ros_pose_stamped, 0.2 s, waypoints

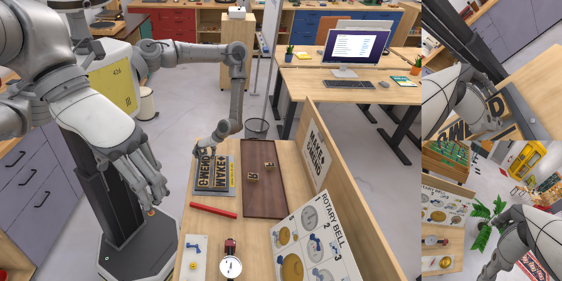R 596 -314 1484, 0 0 -100, 100 0 0, 104, tips 9 -10 133, 25 112 135, 7 113 135, -11 113 131. L 309 319 902, 0 0 -100, 87 48 0, 50, tips 13 -15 133, 26 -81 135, 7 -81 135, -11 -47 60. Base. Camera 852 -476 1776, -42 66 -62, 84 54 0
right_pose: {position: {x: 0.5965, y: -0.3136, z: 1.4838}, orientation: {x: -0.707, y: -0.707, z: 0.001, w: 0.001}}
right_gripper: {position: 0.1037}
right_thumb: {thumb_x: 0.0088, thumb_y: -0.0100, thumb_z: 0.1331}
right_index: {index_x: 0.0249, index_y: 0.1122, index_z: 0.1349}
right_middle: {middle_x: 0.0065, middle_y: 0.1127, middle_z: 0.1353}
right_ring: {ring_x: -0.0114, ring_y: 0.1131, ring_z: 0.1314}
left_pose: {position: {x: 0.3091, y: 0.3189, z: 0.9024}, orientation: {x: -0.508, y: -0.862, z: -0.001, w: 0.001}}
left_gripper: {position: 0.0498}
left_thumb: {thumb_x: 0.0129, thumb_y: -0.0154, thumb_z: 0.1335}
left_index: {index_x: 0.0261, index_y: -0.0814, index_z: 0.1355}
left_middle: {middle_x: 0.0069, middle_y: -0.0815, middle_z: 0.1355}
left_ring: {ring_x: -0.0110, ring_y: -0.0470, ring_z: 0.0602}
base: {forward: 0.0000, left: 0.0000, turn_left: 0.000}

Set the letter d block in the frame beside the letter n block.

right_pose: {position: {x: 0.5961, y: -0.3141, z: 1.4838}, orientation: {x: -0.707, y: -0.707, z: 0.000, w: 0.001}}
left_pose: {position: {x: 0.3104, y: 0.3200, z: 0.9137}, orientation: {x: -0.507, y: -0.862, z: -0.001, w: 0.002}}
left_gripper: {position: 0.0551}
left_thumb: {thumb_x: 0.0129, thumb_y: -0.0135, thumb_z: 0.1341}
left_index: {index_x: 0.0261, index_y: -0.0849, index_z: 0.1355}
left_middle: {middle_x: 0.0069, middle_y: -0.0848, middle_z: 0.1354}
left_ring: {ring_x: -0.0110, ring_y: -0.0464, ring_z: 0.0603}
base: {forward: 0.0004, left: -0.0003, turn_left: 0.001}
